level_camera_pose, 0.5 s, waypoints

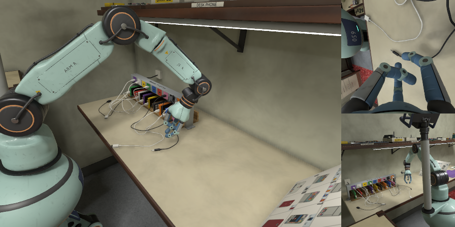R -17 456 703, -52 85 -4, 85 53 4, 27, tips 0 29 103, 16 9 147, -15 9 147. Base. Camera 536, 0 46 89, 100 -1 0
R496614426448585496585553504027t500500500i500500500m500500500 B500500500

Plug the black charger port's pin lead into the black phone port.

R495621423439578489577562516027t500501500
